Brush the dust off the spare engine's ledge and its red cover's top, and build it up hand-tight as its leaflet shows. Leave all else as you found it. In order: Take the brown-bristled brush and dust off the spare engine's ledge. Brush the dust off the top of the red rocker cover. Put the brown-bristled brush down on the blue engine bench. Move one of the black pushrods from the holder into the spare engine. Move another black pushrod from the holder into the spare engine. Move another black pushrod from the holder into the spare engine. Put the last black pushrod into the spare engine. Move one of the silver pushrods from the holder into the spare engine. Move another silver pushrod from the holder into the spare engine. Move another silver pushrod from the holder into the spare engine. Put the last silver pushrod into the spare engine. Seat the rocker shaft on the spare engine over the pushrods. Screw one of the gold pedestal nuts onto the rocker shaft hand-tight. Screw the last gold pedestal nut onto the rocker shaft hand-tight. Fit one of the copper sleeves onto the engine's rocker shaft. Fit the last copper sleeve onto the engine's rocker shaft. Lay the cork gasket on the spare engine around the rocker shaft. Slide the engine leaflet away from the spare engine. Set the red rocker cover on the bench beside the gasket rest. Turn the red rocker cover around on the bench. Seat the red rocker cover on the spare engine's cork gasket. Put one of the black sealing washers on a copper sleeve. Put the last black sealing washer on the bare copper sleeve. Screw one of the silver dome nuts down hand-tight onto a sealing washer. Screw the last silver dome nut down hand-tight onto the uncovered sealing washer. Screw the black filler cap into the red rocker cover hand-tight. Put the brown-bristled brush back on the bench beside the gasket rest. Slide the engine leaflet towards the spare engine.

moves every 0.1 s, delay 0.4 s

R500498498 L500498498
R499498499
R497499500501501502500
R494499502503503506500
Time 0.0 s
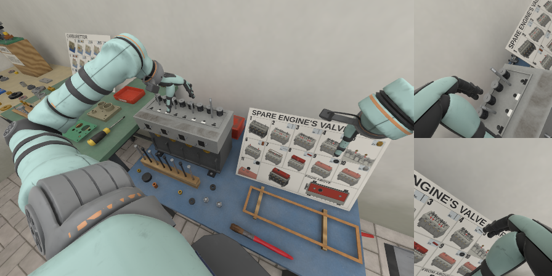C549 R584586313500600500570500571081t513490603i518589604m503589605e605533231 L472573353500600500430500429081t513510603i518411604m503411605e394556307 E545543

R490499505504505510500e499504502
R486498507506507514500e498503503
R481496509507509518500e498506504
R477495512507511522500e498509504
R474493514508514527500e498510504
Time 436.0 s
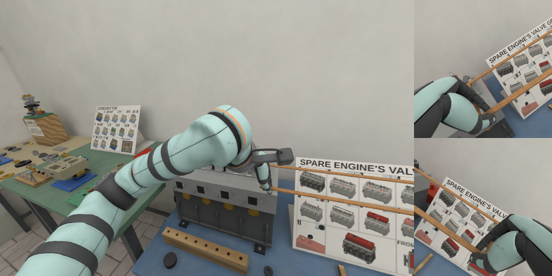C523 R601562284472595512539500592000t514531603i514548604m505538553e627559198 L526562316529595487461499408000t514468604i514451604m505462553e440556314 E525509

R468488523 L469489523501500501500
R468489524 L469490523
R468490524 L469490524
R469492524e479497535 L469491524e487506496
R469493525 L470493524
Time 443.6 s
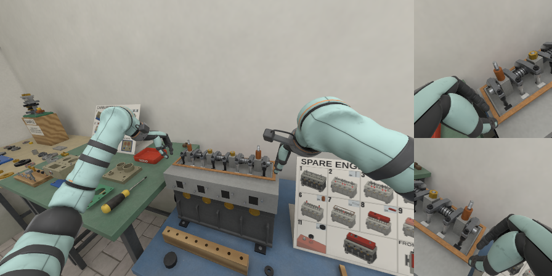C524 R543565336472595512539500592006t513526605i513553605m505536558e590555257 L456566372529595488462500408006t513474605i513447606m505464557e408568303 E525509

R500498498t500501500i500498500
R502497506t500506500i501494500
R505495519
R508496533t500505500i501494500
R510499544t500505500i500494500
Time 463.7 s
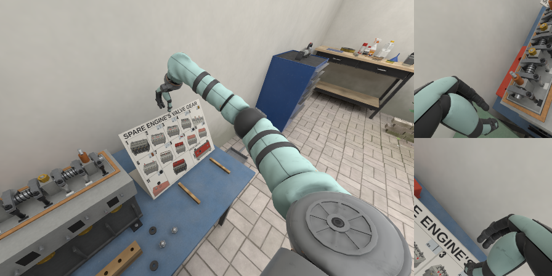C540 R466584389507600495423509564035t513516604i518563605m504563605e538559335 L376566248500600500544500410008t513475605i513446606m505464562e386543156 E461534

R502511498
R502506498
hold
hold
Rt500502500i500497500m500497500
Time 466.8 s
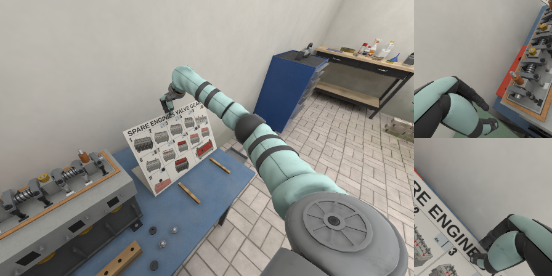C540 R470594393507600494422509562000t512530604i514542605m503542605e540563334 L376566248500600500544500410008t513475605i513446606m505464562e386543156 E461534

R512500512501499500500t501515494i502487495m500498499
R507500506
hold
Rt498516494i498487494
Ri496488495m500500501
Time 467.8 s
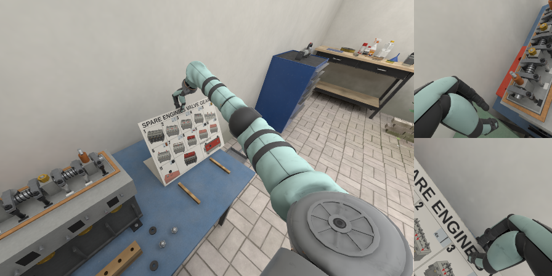C540 R479595405508600494419510558000t515530604i520542606m504541605e534558335 L376566248500600500544500410008t513475605i513446606m505464562e386543155 E461534

Lt505452462i506465480m500416498
Lt496468473i508482486
Lt490482486m501480485
Li503496496m500494494
Rt499512496i498491496m500499500 Lt495498500i501498497
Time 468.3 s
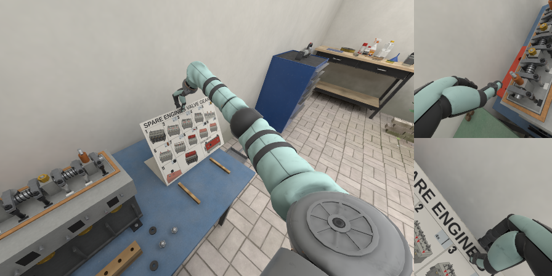C540 R480595406507600495419509558000t513530604i518542606m503541604e535559335 L376566248500600500544500410026t558438583i517392593m503407607e386543155 E461534

Rt500504499i499497499m500499500 Li501498497
Rt500499500i500501500m500501500
R501499499500500500500t500499500i501501500 Li500499499
Rt500498500i501501500m500502500 Li500498498
R501498498t500497500i500502500m500503500 Li500499498
Rt500494500i500507500m500508500 Li500498498
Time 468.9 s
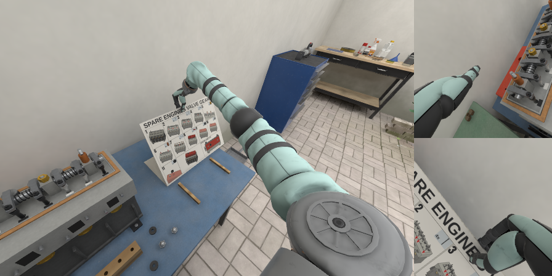C540 R480595405507600495419509558000t513530604i518543606m503542605e535559335 L376566248500600500544500410025t547413562i522380583m503371586e386543155 E461534

Rt500489500i500516500m500513500
Rt499490500i500515499m500514500 Li500499498
Rt499494500m500511500 Li500499498
Rt500499500
Rt500501500i499501500 Li500499499
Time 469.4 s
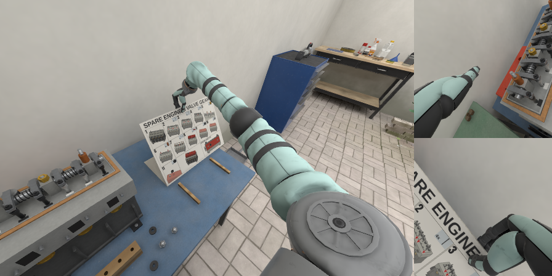C540 R479595406507600495419509558008t513526604i519546606m503546605e535558335 L376566248500600500544500410025t546413563i522380582m503371586e386543155 E461534

R501496499t500501500 Li500498498
R500486499
R500476499 Li500498498
R500474499
R499477499
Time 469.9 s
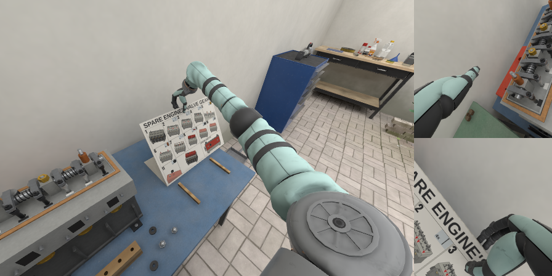C540 R479595406507600495419509558031t513518604i518561605m503560605e535558335 L376566248500600500544500410025t546413563i522380583m503371586e386543155 E461534

R500486499
hold
hold
hold
R502498498
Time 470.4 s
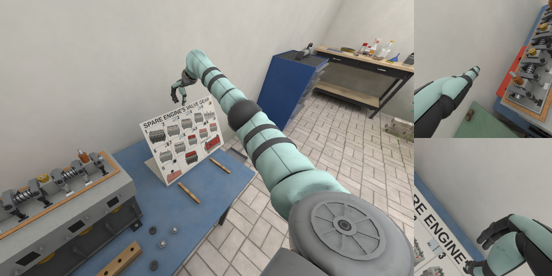C540 R479584406507600495419509558030t513518604i518561605m503561605e532552335 L376566248500600500544500410025t546413563i522379581m503371586e386543156 E461534

hold
Rt504502500i500503501m500501501
Rt524513498i501516500m500509502
Rt540530488i503541491m500535501
Rt540546474i504550481m500552492
Rt519553463i504541478m501551484
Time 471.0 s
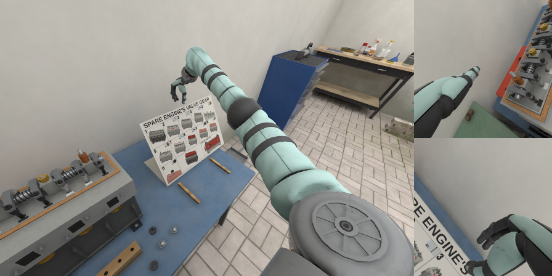C540 R479583406507600495419509558030t513518604i518561605m503561605e532551335 L376566248500600500544500410025t546413563i522379581m503371586e386543155 E461534

Rt495545467i502519487m501532484
Rt488528478i501508493
Rt491513490i501505495m500509492
Rt495505497m500506493
Rt497501500m500505495 E508500
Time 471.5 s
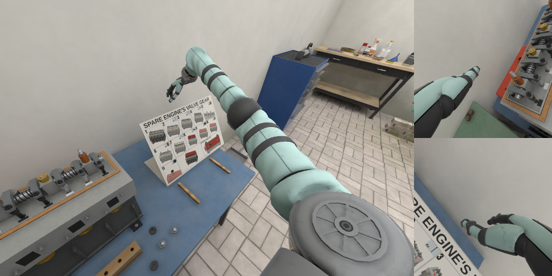C540 R479583406507600495419509558038t560559583i521610591m503609601e532551335 L376566248500600500544500410025t546413563i522379581m503371586e386543155 E461534

Ri500501499 E530499
Rt498500501 E563498
Rt495502501 E596496
Rt496501500 E619495
Rt499500500 E630495
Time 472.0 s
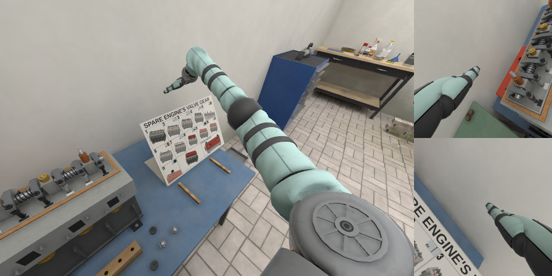C540 R480583406507600495420509559024t548587562i523620582m504628586e533551334 L376566249500600500543500410025t546413563i522379581m503371586e385543156 E462534

Rt502499500 E625495
Rt503499500 E605496
E572497
hold
hold
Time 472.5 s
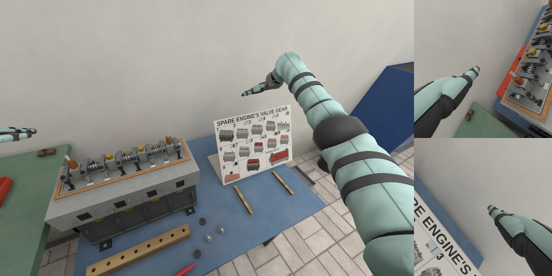C541 R570583394504600492458509590024t543588562i523620581m504629586e582551305 L404566305500600500495500400025t546413563i522379581m503371586e367543220 E491532

hold
hold
hold
hold
hold
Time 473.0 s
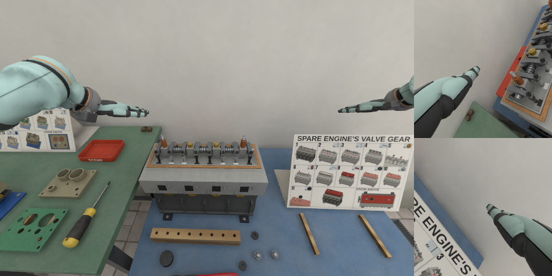C541 R629583355501600491495509599025t546587563i523620581m504629586e607551269 L442566335500600500458500409025t546413563i522379581m503371586e376543270 E513531

R495492486501500500500 L502503509496493496500
R489485473502501500500 L504509521493487492500
R485483461502502501500 L507514527491483490500
R481483453502502501500e533507454 L509517530489480488500
R477485450502501501500e529499453 L510519531489480488500
R475486450501501502500e523495456 L510521530490480488500
R474487451501502502500 L511522528489479487500
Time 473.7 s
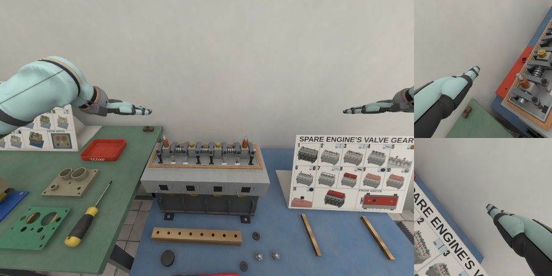C540 R628581349501600493496507600025t546587563i523620581m504629586e615556261 L443568340506600495466497406025t546413563i522379581m503371586e378546275 E513531

R474486452501502501500 L513522527489479487500
R474485451501501501500 L514523526490479488500
R475486453501501502500 L515524525490479488500
R476488463499503504500 L514526523489479488500
R476491479498506507500 L513527522489479488500
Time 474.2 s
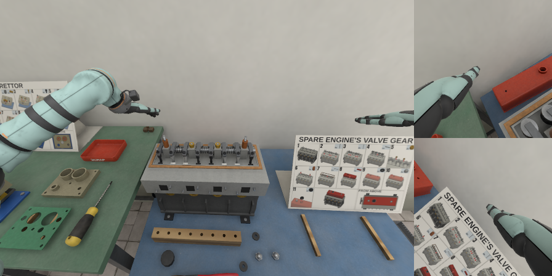C540 R615573323501600498500502600025t546587563i523620582m504629586e630556234 L450580357534592480501478402025t546413563i522379581m503371586e388556288 E513531

R473499507497510513500 L512530522489478488500
R469506530495513517500 L511532520489478487500
R465510538495514518500 L510534519489479487500
R462512535496515518500 L508534516490479488500
R460513531496515518500e484520541 L506534512490478488500
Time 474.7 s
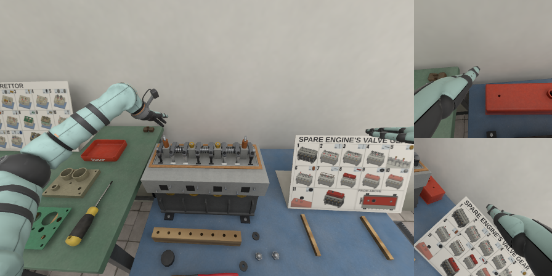C540 R601567303497600500506500600025t546587563i523620582m504629586e634545217 L458593372562576480530454417025t546413563i522379581m503371586e400564297 E513531

R460514530496515517500e481521540 L505533509489479488500
R462516532496515517500e479522536 L503529506491483490500
R464518534497515518500 L502522504494487493500
R466519536497516518500 L501511501497493496500
R469521537496516518500 L500503499
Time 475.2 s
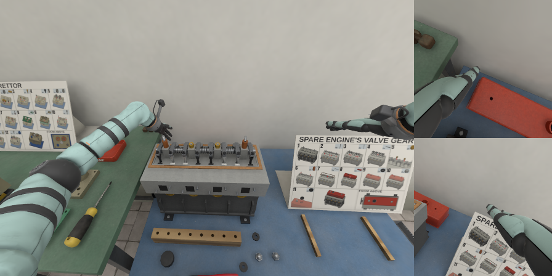C540 R581574321463593495530516594025t546587563i523620582m504629586e627554240 L464612381583555496544429445025t546413563i522379581m503371586e410574300 E513531

R471523537496516518500 L499499498500499500500
R473525536497516518500 L500498498
R475528536497516518500
R477531535497516518500
R478536532497516517500
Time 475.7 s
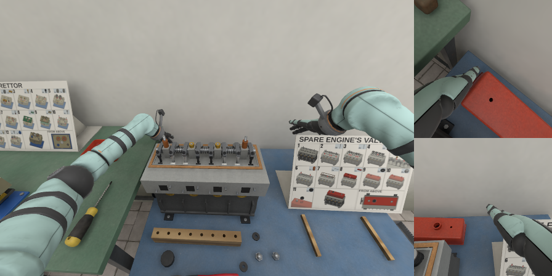C540 R561584341434575502546538580025t546587563i523620582m504629586e615564259 L466622384589545507544419462025t546413563i522379581m503371586e414579300 E513531

R480540529496516517500
R484544524496516517500
R487545518497515515500
R492538511499510510500
R497528505
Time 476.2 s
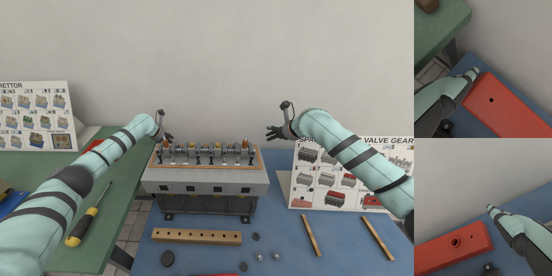C540 R546600362416551519550561562025t546587563i523620582m504629586e597576269 L466622384589545508544419462025t546413563i522379581m503371586e414579300 E513531

R500515501
hold
hold
hold
hold
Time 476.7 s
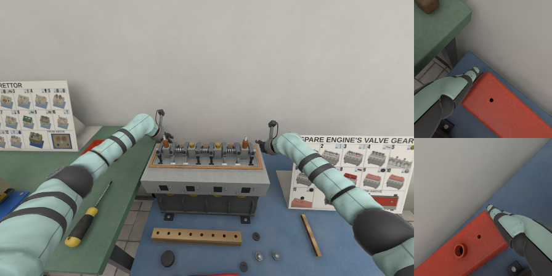C540 R539622372411533533545575549025t546587563i523620582m504629586e583586272 L466622384589545508544419462025t546413563i522379581m503371586e414579300 E513531

hold
R501497498
hold
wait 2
R502510498 L502509499
R502521498500501500500 L504519500500501500500
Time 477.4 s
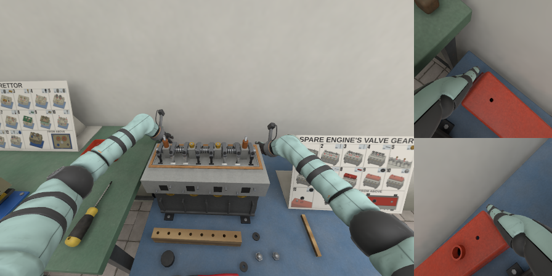C540 R540623372412533534546574548025t546587563i523620582m504629586e582586272 L466622384589545508544419462025t546413563i522379581m503371586e414579300 E513531

R497519499 L508518500
R491512499 L512511498
R489505499 L512504497
R489500499 L511499496
R489497499 L512498496
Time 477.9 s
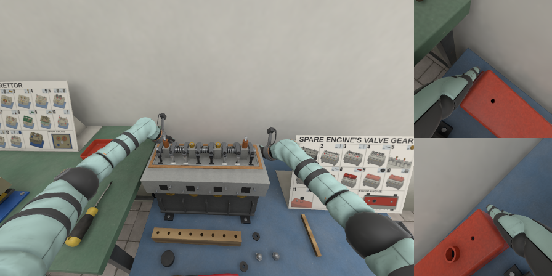C540 R540629372412533534546574548025t546587563i523620582m504629586e581588272 L467628385589545507544418462025t546413563i522379581m503371586e416581300 E513531

R488497499 L514498497i500501500
R488498500i500499501m500499501 L515498497
R488498500m500497504 L515498497i500503503m500505505
R490497499m500495506 L514498497i500504505m500506507
Ri500493509 Li500505507m500506507
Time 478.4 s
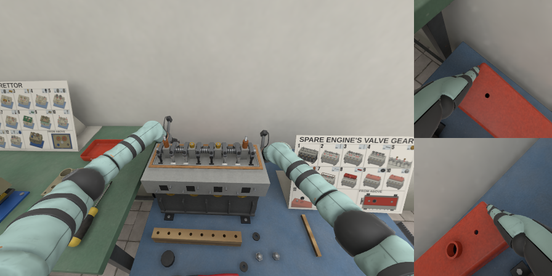C540 R534632373412533535547574548027t546587563i523622579m504631583e576588273 L473630384589546507545419462028t546413563i523376578m504368582e420582301 E513531

R492496498i499492511m500492510 L510495497i500507509
R492493497i499490512m500490512 L509493497i501508510m500507509
R492489497i500491512 L509489497i501509510m500508510
R492485497m500489514 L509485496i501510511m501509511
R492480496i501489514m501487515 L509481496i501510511m501509512
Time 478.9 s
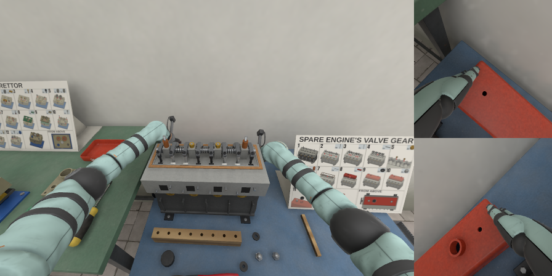C540 R532632374413535536549573547031t546587563i523626573m504635577e574587274 L475630384587548509547420462031t546413563i522374573m504366578e421582301 E513531

R491478495501497503500i502489514m502486516 L509479496i502511511m501510512
R491484496i502488515m502486517 L509484496m501510512
Ri503488514m503484517 Lm501512514
Ri503487515m503484518 Lm501515516
R491493497i503486515m503483518 Li502512512m502516517
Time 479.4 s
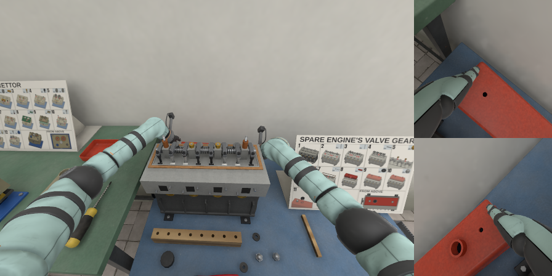C541 R532627373414536536550574546031t546587563i521627573m502635577e576587273 L474626383588547508547420463030t546413563i522375575m503367580e419581300 E513531

Ri503486515m503483518 Li502512513m502515516
Ri503485515m502482518 Li502514514m502516517
Ri502484515m502481518 Li502513514m501517517
Ri502483516m502482517 Li501514515m501518518
Rm502482517 Lm501519519
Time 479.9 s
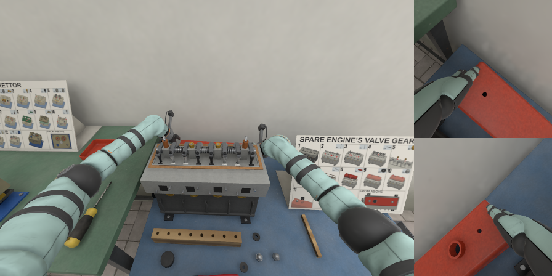C541 R533626373414536536550574545029t546587563i522624576m503633580e577586273 L474624383587548508547420463029t546413563i522376575m503367580e418579301 E513531

Ri502484515 Li501515516m501520519
Ri502483515m502482517 Lm501519518
Li501516516m501519518
Ri501482516m501481517 Lm501520518
R489490497m501481518 L513491496i501516516m501520518
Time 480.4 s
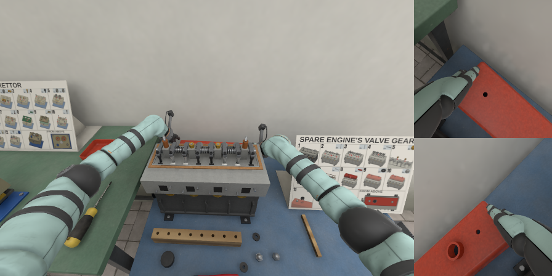C541 R533626373414537537551573545027t546587563i523623578m504631582e578586273 L474624383587548509548420463029t546413563i523376576m504367581e418579301 E513531

R492477497i501482516m501480518 L517478497i501517517m500520519
R495464498i501481517 L520465498m500520519
R498455499m501478519 L524457498m501521519
R500451499i501481517 L526453498i501518517m501522519
R501451499i501480517 L527451498i501519518
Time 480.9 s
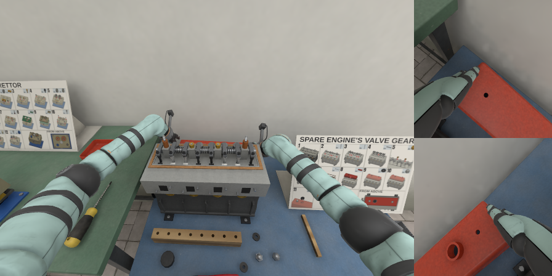C541 R534624373415537537551573545027t546587563i523622579m504631583e578586273 L474623383587549509548420463028t546413563i523377577m504369582e418579301 E513531

R501451499i501480517m501478518e505479507 L527451497i500520518m501523519
R500450498 L527451496m501523519
R498450497i501479517m502478518 L526451495i500521518m501523519
R496449495m502478518 L524450493m501523519
R492449493 L521451491m501524519
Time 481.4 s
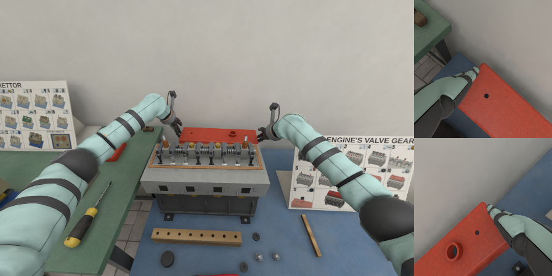C541 R541603374415537538552573544026t546587563i523621580m503630584e585578274 L480601385587549509549421463027t546413563i523378579m504370584e419570304 E513531

R487450490 L515451487
R481451486i501479517m502477518 L509452483i500521517
R474453482 L503454480i500521517
R469456480 L498457477
R467458478 L495459475
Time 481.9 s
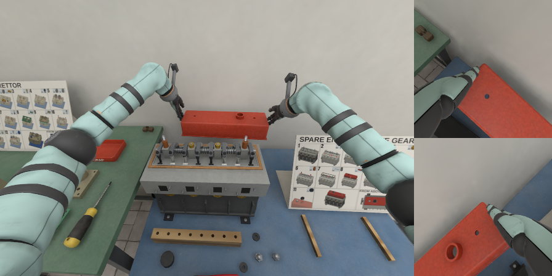C541 R546579373416538538552573544026t546587563i523621581m504629585e591566275 L485577384586550510549421464026t546413563i523378580m504370585e421557308 E513531

R467459477i500479517m501477519 L496459474
R470458477 L498458475i500521517m500524519
R473458478 L501459476
R476464481m501476519 L505465479i500522517
R480473486i501478517 L508473484i500522517m501524519
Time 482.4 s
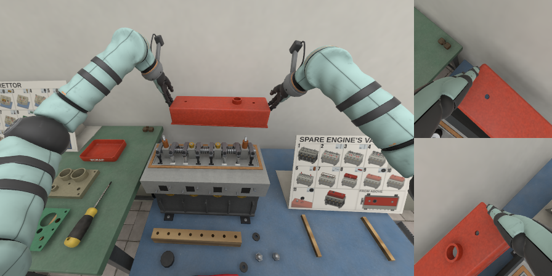C541 R539557364416538539553573544025t546587563i523621581m504629585e594556276 L478556375586550511550421463026t546413563i523379580m504371585e413547305 E513531

R483485491 L511484490
Rm502476519
Rm502476519 Li500522517
R486495497i501478517m502475519 Lm501525519
Li500523517
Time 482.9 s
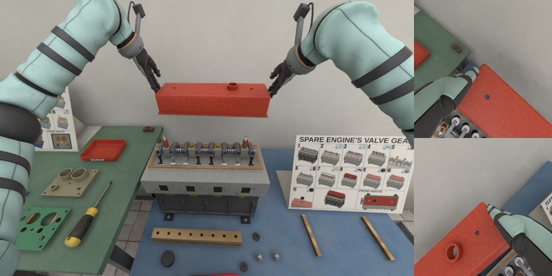C540 R533541356416538538553573544026t546587563i522621581m503630585e595545276 L472540367586550510550421463025t546413563i522379581m503371585e408537302 E513531

hold
Li500523518
Li500523518
hold
E493501
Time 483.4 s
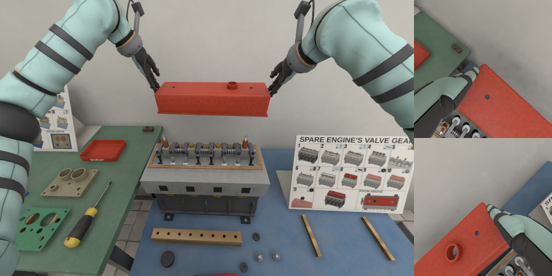C541 R533541356416538538553573544025t546587563i522621581m504629585e595544276 L472539367586550510550421463025t546413563i522379581m503371585e407536301 E513531

Rm502475519 Lm502525519 E474503
Li500524518 E448506
E418510
E391513
E368515
Ri500478517 L516496499i499524519 E351517
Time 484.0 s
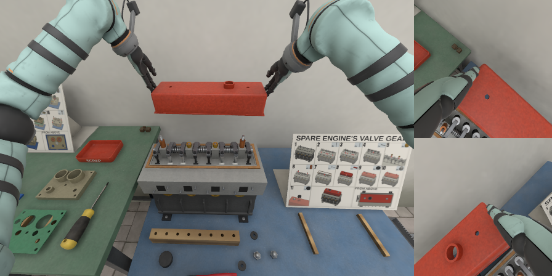C541 R528540357415538535551573546025t546587563i522621581m504629585e593544279 L467539366586550513551421465025t546413563i522379581m503371585e405536298 E511532

Rm502474519 E341519
E339519
E344518
E357517
E376515
